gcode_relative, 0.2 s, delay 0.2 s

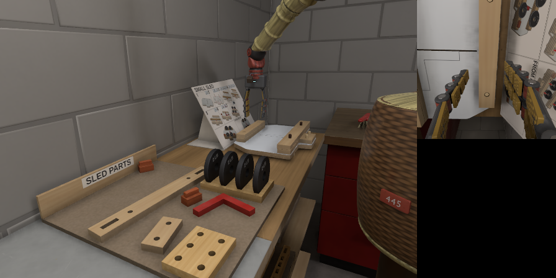R 74 -794 123, 1 -1 -100, 70 -71 1, 64. Base. Camera 707 321 390, -32 -90 -29, -94 34 -3

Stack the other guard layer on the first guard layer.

G91 G1 X32.7 Y34.3 Z1.4 A0.2 B0.2 C5.5 S116.2
